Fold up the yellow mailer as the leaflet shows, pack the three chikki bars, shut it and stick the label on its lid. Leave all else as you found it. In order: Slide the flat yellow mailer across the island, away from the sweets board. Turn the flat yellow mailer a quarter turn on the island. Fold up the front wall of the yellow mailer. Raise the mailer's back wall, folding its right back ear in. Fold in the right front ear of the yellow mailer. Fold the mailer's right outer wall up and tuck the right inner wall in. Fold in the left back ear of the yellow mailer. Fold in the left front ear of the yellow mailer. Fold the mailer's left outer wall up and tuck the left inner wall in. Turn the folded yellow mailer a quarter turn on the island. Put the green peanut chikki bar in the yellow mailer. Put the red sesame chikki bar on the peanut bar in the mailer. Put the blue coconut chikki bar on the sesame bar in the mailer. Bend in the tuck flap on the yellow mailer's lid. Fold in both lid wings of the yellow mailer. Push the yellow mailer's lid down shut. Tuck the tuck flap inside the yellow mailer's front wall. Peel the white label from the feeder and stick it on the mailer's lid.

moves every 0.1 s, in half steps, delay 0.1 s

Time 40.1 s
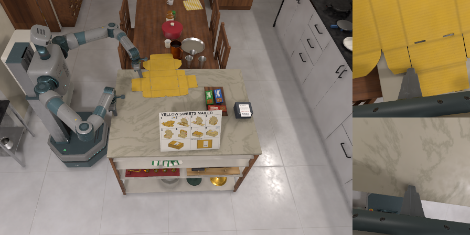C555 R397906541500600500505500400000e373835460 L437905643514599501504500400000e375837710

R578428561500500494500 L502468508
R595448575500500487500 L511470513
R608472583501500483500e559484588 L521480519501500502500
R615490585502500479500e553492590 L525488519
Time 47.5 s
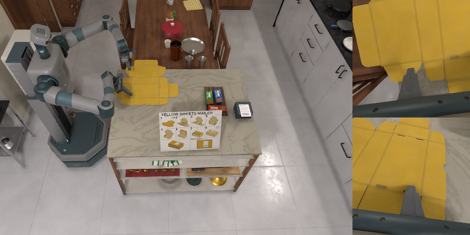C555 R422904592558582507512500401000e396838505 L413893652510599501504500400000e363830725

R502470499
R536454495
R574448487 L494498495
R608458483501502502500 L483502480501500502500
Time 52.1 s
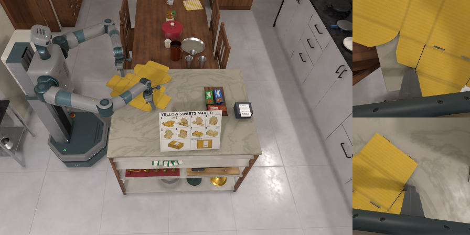C555 R468905557519598490503490401000e396832503 L398906645500600500504500400000e365838723

R412500448505500517500 L529498525
R397502444509500520500 L537500524
R385502446511500522500 L547498523
R373502450512500519500 L557498520
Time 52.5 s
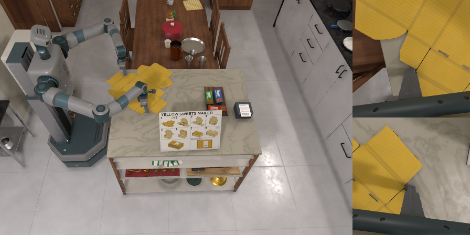C555 R457906550511599493504492400000e391832490 L402906649500600500504500400000e364837725

R366502454511500515500 L566498515
R362500462507500510500 L571500505e525494473
R361500470 L577500497
R364500480 L579498490502500493500
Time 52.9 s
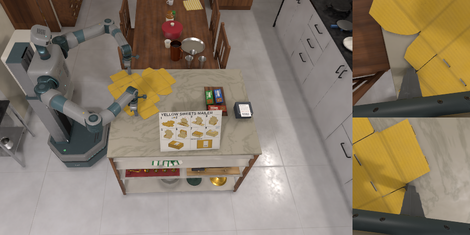C555 R433906542502600499505499400000e382834473 L413906652499600500504500400000e366837722

R371500490 L579498484505500488500
R386500498 L573498477503500484500
R401500504 L563496474503500484500
R419500509 L554498472500500485500
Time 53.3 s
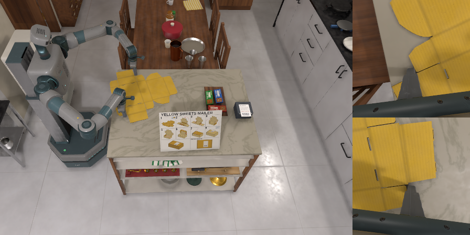C555 R412906539501600500505500400000e375834463 L426906650504600501504501400000e371837716

R432500511 L545498471498500488500
R443500514 L538498473498500488500
R454498512 L530498474497500490500
R470498511 L519498481
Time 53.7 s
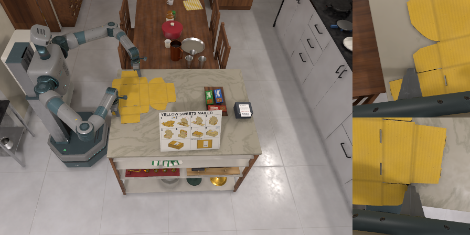C555 R400906540501600499505499400000e373835460 L435906646511599502504501400000e374837711

R484496509 L507496487
hold
L496496495
hold
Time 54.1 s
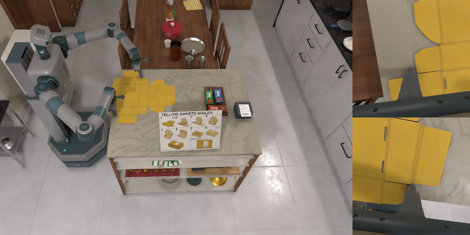C555 R396906541500600499505499400000e373835460 L438906644514599501504501400000e375837710

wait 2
R494494494 L504494507
R484492484 L514492519
R484492482 L513492521
hold
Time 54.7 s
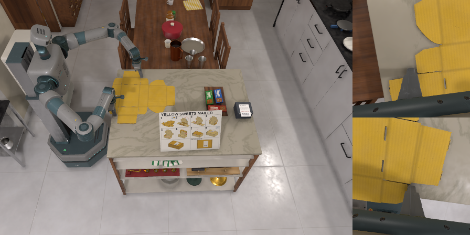C555 R395906541500600500505500400000e372835459 L438905644514599501504500400000e375837710

R494498495
hold
hold
hold
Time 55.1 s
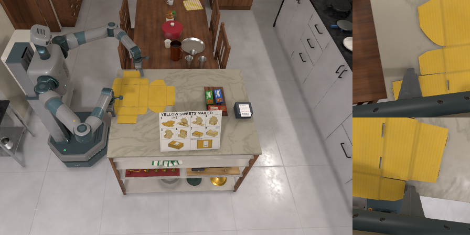C555 R394905539500600500505500400000e370835457 L440905646514599501504500400000e375837711

hold
L498498501
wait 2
R498494501e503490501 L498494501e505492494
R498484501e503480501 L498484501e501482497
R498468501e503466501 L498468501e501466497
R498450501e501454502 L498450501e501454497
R498436501e501442502 L496436501e501444497
